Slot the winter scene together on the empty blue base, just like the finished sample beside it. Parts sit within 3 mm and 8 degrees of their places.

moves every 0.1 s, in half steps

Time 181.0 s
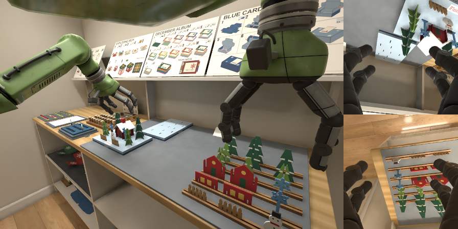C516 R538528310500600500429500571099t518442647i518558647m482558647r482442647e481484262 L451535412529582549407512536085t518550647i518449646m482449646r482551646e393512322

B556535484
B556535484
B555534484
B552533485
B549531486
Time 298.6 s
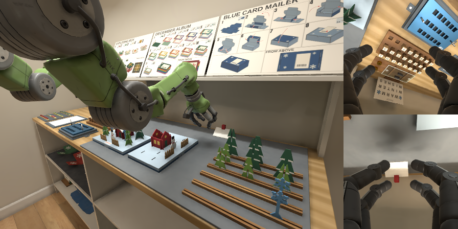C516 R539558422541582539428503569031t519477646i518523646m482523646r482477647e476516329 L383527468501597524401499511085t518550647i518449646m482449646r482551646e383508389

R586508563530504476500e526492528 L477510480490500504500
R585512562528504477500
R569516552524502482500
R551520537520500486500
R527512518511500491500
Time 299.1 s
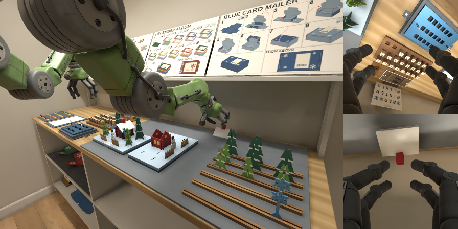C516 R558562436554565553430501571031t519477646i518523646m482523646r482476647e483512337 L382528467500598521401498511085t518550647i518449646m482449646r482551646e382506387

R507504504 L499498496
hold
R497498497501500499500
hold
R501500499
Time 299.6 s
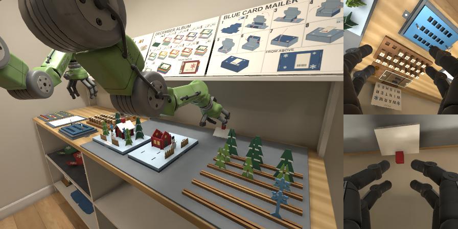C516 R558562437555564553430501571031t519477646i518523646m482523646r482476647e484512338 L381528467500598521401498511085t518550647i518449646m482449646r482551646e382506387

hold
hold
hold
R501498496 L499498499
hold
hold
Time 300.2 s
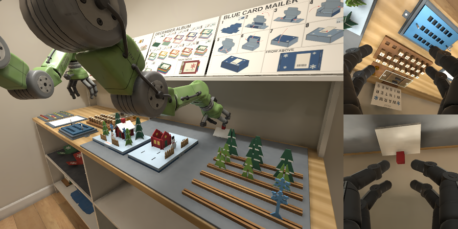C516 R559562437555564553430501571031t519477646i518523646m482523646r482476647e484511338 L381528467500598521401498511085t518550647i518449646m482449646r482551646e382506388

hold
R514510511501502501500
R527520524
R528522525
R523518520500502500500
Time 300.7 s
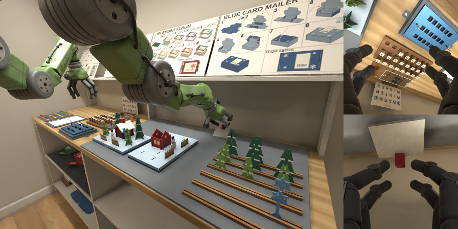C516 R564566442555564553431500572031t519477646i518523646m482523646r482477647e488506344 L382528467500598521401498511085t518550647i518449646m482449646r482551646e382506388

R518514516
R516510513 L499498496
R510506504
hold
hold
Rt500502500i500498500m500498500r500503500
